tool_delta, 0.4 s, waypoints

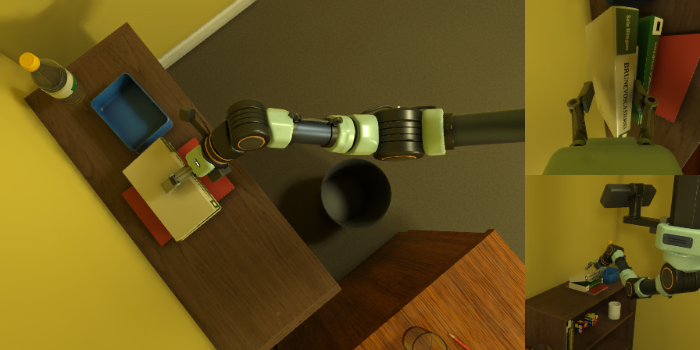R -165 963 91, -63 70 -34, 55 71 44, 62. Base. Camera 1058, 1 99 10, 100 -1 0

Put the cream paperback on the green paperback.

R502524465497500499508 B500500500
